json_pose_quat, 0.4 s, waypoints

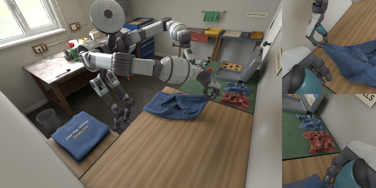R 933 86 158, -1 0 -100, 72 70 -1, 0, tips 21 50 152, 30 70 153, 6 69 153. L 699 260 228, -1 -1 -100, -85 53 0, 51, tips 21 -23 154, 30 -94 155, 5 -93 155. Base. Camera 1018 -730 797, -51 59 -63, 80 60 -8
{"right": {"position": [0.933, 0.086, 0.158], "rotation": [0.006, -0.388, -0.921, 0.002], "gripper": 0.000, "thumb": [0.021, 0.050, 0.152], "index": [0.030, 0.070, 0.153], "middle": [0.006, 0.069, 0.153]}, "left": {"position": [0.699, 0.260, 0.228], "rotation": [0.005, 0.483, -0.875, 0.002], "gripper": 0.051, "thumb": [0.021, -0.023, 0.154], "index": [0.030, -0.094, 0.155], "middle": [0.005, -0.093, 0.155]}, "base": [0.000, 0.000, 0.000]}

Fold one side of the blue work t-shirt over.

{"right": {"position": [0.980, 0.057, 0.157], "rotation": [-0.005, -0.470, -0.883, -0.006], "thumb": [0.022, 0.059, 0.149], "index": [0.030, 0.064, 0.152], "middle": [0.006, 0.067, 0.152]}, "left": {"position": [0.726, 0.245, 0.220], "rotation": [0.001, 0.499, -0.867, 0.001], "index": [0.030, -0.093, 0.155]}}
